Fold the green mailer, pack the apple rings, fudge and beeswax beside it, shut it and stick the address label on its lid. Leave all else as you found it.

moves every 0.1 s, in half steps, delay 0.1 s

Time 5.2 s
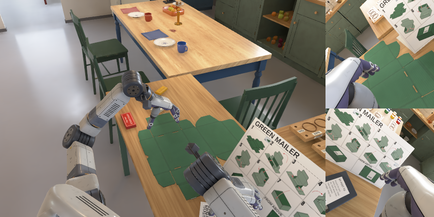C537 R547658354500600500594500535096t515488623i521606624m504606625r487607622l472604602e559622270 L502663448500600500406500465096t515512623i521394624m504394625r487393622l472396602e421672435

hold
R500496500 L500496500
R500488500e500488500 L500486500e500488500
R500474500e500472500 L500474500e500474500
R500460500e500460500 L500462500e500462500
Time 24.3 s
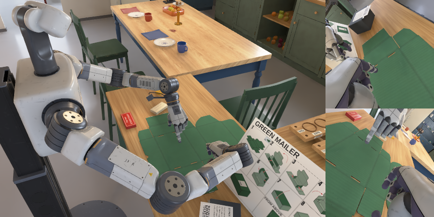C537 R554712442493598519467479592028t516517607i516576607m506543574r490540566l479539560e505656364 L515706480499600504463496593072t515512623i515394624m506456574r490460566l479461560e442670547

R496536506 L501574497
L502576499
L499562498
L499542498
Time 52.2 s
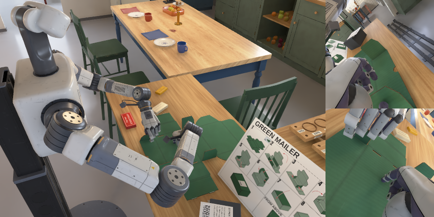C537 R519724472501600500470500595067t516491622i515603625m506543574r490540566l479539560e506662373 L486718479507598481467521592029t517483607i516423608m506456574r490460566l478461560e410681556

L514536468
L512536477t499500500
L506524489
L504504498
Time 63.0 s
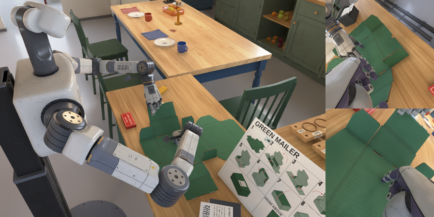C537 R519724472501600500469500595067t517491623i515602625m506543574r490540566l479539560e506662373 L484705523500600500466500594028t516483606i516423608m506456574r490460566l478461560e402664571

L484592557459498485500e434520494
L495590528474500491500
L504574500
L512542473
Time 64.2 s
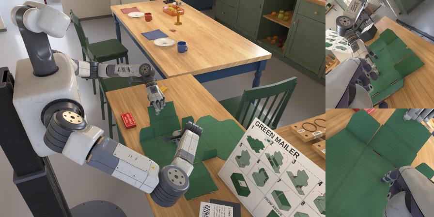C537 R519724472501600500469500595067t517491623i515602625m506543574r490540566l479539560e506662373 L494700513508597479467523591028t516483606i516423607m506456574r490460566l478461560e408668567

L519486488
hold
L503502501
hold
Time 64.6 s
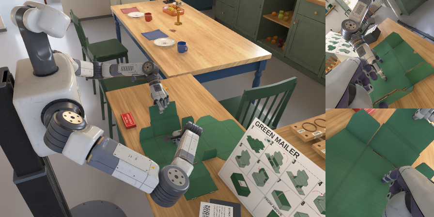C537 R519724472501600500469500595067t517491623i515602625m506543574r490540566l479539560e506662373 L496698511508597479467523591029t516484607i516423607m506456574r490460566l478461560e411668567

L508498494
L531484471497500499500
L552470445
L554472428t500499500e568500475
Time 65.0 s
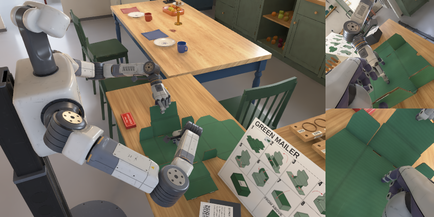C537 R519724472501600500469500595067t517491623i515602625m506543574r490540566l479539560e506662373 L501695506509597478467524591029t516484607i516423607m506456574r490460566l478461560e417669564

L543482423e559500474
L532496427
L527500436
L518504462
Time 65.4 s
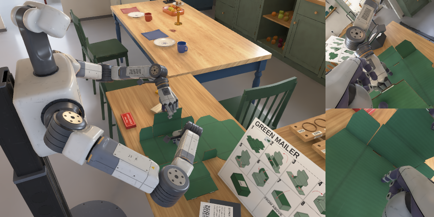C537 R519724472501600500469500595067t517491623i515602625m506543574r490540566l479539560e506662373 L508692491509597478467524591029t516483607i516423607m506456574r490460566l478461560e427670558

L508496488
L501466508
L498442516
L499454513
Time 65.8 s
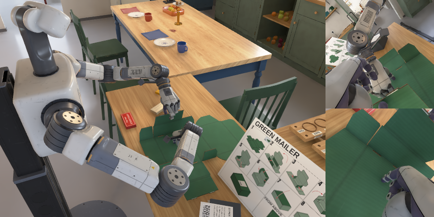C537 R519724472501600500469500595067t517491623i515602625m506543574r490540566l479539560e506662373 L508686490509597478467524591028t516483607i516423607m506456574r490460566l478461560e429668559

Rt501501500
hold
hold
hold
hold
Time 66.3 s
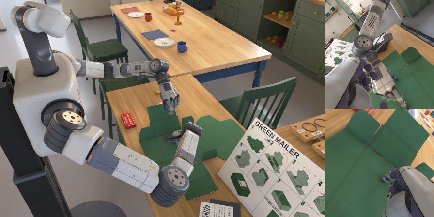C537 R519724472501600500469500595067t517491622i515602625m506543574r490540566l479539560e506662373 L508684491509597478467524591028t516483607i516423608m506456574r490460566l478461560e429667559

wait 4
Lt500501501i499499502
Lt502505508i499493510
Lt502514515i498483516
Lt498523515i499478513
Lt499523508i501484506
hold
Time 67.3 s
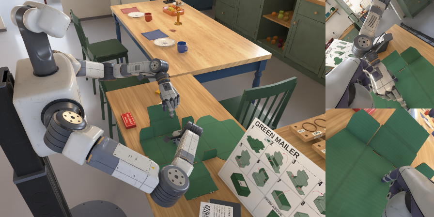C537 R519724472501600500469500595067t517491622i515602625m506543574r490540566l479539560e506662373 L508684491509597478467524591058t516502624i514401624m506456574r490460566l478461560e429667559

Lt500507499i501495500
Lt499502499
Rt500501500
L503502501t499496501i500502501
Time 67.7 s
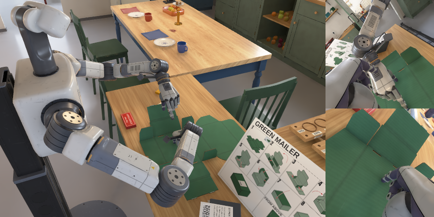C537 R519724472501600500469500595067t517491622i515602625m506543574r490540566l479539560e506662373 L508684491509597478467524591072t515513623i515395624m506456574r490460566l478461560e429667559

R500528491 L492504501504500498500t500484502i500512502
R502530490 L476506506509500496500i500512501
R502532490 L466510506514498496500i500513500
L464510507514498496500i500510499
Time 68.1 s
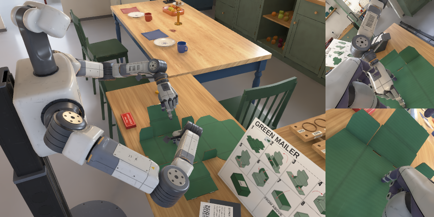C537 R519724472501600500470500595067t517491622i515602625m506543574r490540566l479539560e506662373 L504684491511598482467521592052t515499625i515407626m506456574r490460566l478461560e426666562

L464510507514500496500i500512500
L465512509514500496500t500499498i500513500
L466512506514498496500t500493499i500512500
L466512506514498496500t500491500i500512500
